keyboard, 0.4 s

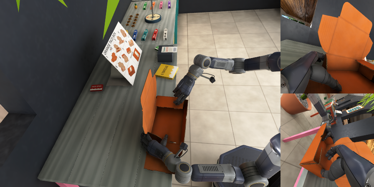R 110 786 720, -55 83 7, -32 -14 -94, 43, tips 15 19 124, 22 80 125, 6 74 125, -10 40 66, -21 39 60. L -28 849 537, -6 41 91, 92 38 -12, 96, tips 28 10 123, 22 -104 125, 4 -107 125, -13 -107 122, -28 -105 102. Base. Camera 874, -9 70 71, 99 12 0

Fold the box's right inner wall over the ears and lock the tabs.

R> d1 r1 x8 thumb 0 5 -1 index 0 -2 0 middle 0 -3 -1 ring 0 1 -5 little 0 0 -4 L> r1 thumb 0 1 -1 index 0 -1 0
